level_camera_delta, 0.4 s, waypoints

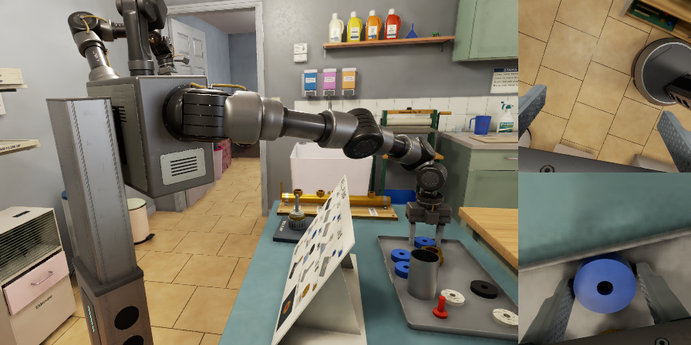R 487 471 844, 1 100 -1, 98 -1 -19, 61. L -364 28 1383, 20 98 -1, -4 0 -100, 110. Base. Camera 490, -1 27 96, 100 3 0

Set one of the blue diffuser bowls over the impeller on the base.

R500500500500500501488 L500500500500499500500 B500500500
